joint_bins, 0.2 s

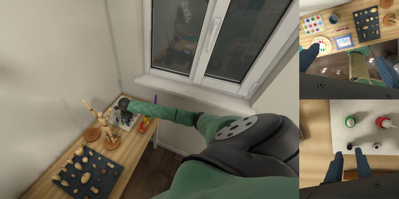R joints 26 39 -43 100 45 -92 -3, 695 -266 841, 0 0 -100, 68 -73 0, 24. L joints 144 61 -114 120 123 -99 56, 563 310 1551, 0 0 -100, 0 -100 0, 110. Torso joints 889. Base. Head -37 43. Camera 128 -48 1652, 58 -43 -69, -60 -80 0

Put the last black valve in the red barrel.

127 127 127 124 127 131 126 56 128 128 128 128 128 128 128 255 128 128 128 128 128 128
